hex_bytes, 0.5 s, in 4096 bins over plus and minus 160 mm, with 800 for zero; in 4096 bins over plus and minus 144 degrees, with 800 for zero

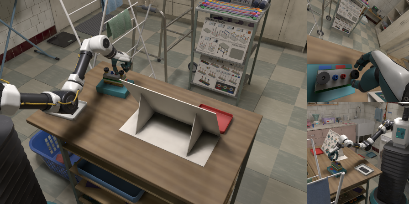R -166 860 1248, -1 100 0, 81 1 59, 32, tips 15 23 125, 24 70 125, 6 70 125, -10 40 66, -21 39 59. Base. Camera 993, 0 65 76, 100 1 0

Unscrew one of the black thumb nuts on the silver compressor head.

8007FE8217FC800A44C4980284F8008007CF8008007BF800800800800800800800800800800
